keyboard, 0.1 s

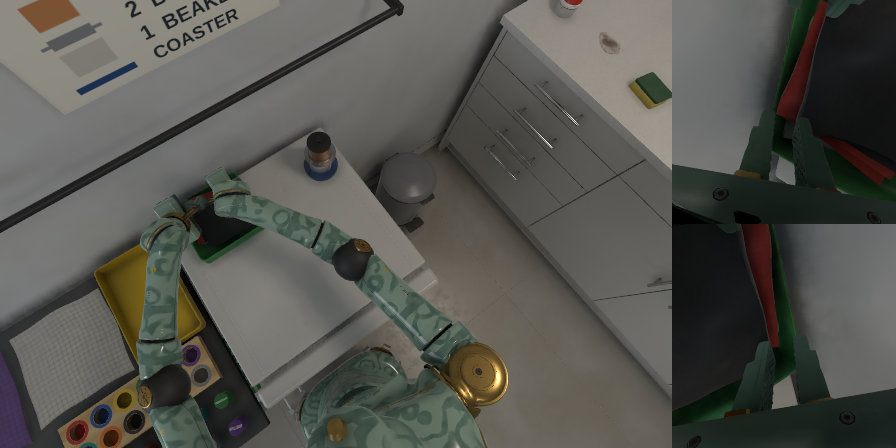R -298 866 381, -39 78 48, -45 -62 64, 18. L -382 863 322, -17 76 63, 44 63 -64, 17. Base. Camera 1795, 0 95 31, 100 0 0

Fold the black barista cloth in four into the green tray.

R> d4 r12 s3 z6 L> d1 r11 s6 z6
